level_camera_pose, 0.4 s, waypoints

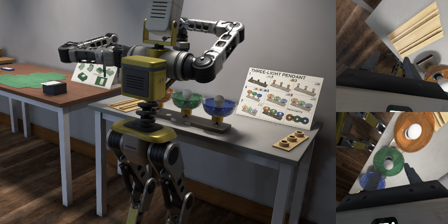R 74 291 1736, 0 100 0, -29 -1 96, 65. L -309 401 1907, 0 100 0, 100 0 6, 66. Base. Camera 599, 1 30 95, 100 -5 0
R519573684500600500471499596065 L423600727500600500600500506066 B500500500

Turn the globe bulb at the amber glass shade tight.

R520572683500600500470500596065
